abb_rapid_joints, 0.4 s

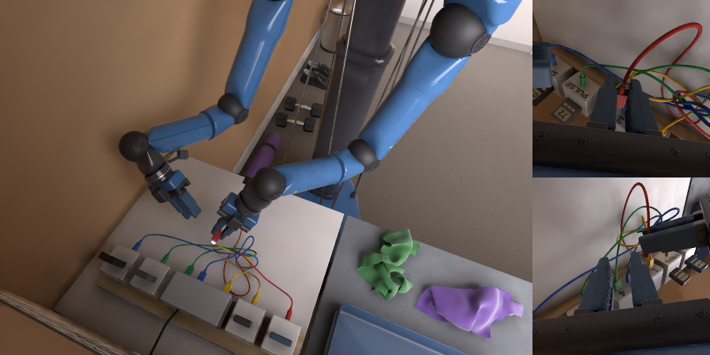R joints 14 23 87 44 -111 -10, 567 -191 889, 6 65 -76, -22 75 62, 24. L joints -30 17 93 8 -75 44, 564 -104 858, 43 -41 -81, -11 86 -49, 16. Torso joints 636. Base. Camera 841 174 1656, -51 -27 -82, -50 86 3
T_ROB_R: MoveAbsJ [14.2,23.4,87.2,43.6,-111.0,-9.6], vmax, fine, tool0;
T_ROB_R: g_MoveTo 23.8;
T_ROB_L: MoveAbsJ [-30.5,16.9,93.4,8.1,-75.0,44.0], vmax, fine, tool0;
T_ROB_L: g_MoveTo 15.8;
Set_torso [635.8];
Set_base [0.0,0.0,0.0];

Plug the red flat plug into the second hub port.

T_ROB_R: MoveAbsJ [13.5,14.2,107.0,23.6,-111.1,-19.0], vmax, fine, tool0;
T_ROB_R: g_MoveTo 27.8;
T_ROB_L: MoveAbsJ [-30.8,30.1,75.0,-9.5,-85.1,38.1], vmax, fine, tool0;
T_ROB_L: g_MoveTo 0.0;
Set_base [-0.1,0.0,0.0];
